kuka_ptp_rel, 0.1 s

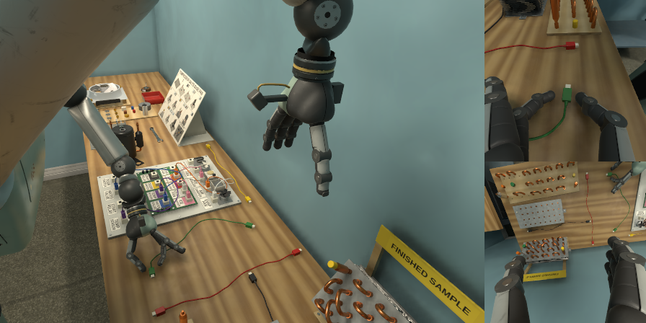R joints 141 20 -127 94 -72 46 65, 540 -147 522, 0 0 -100, 0 100 0, 126, tips 0 -75 145, 23 74 147, 0 74 147, -23 74 147. L joints 24 65 -85 104 -15 13 104, 293 159 28, 8 -77 -63, -100 -3 -9, 32, tips 0 25 145, 23 -97 134, 0 -24 147, -23 -98 133. Torso joints 926. Base. Camera 262 -539 807, 34 78 -53, 92 -38 5

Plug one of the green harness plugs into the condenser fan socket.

R: PTP_REL {A1 0.00, A2 0.02, A3 0.02, A4 0.05, A5 0.01, A6 -0.02, A7 0.04}
L: PTP_REL {A1 0.04, A2 -0.34, A3 -0.42, A4 -0.51, A5 0.35, A6 0.15, A7 -0.13}
L: GRIP(31.6)
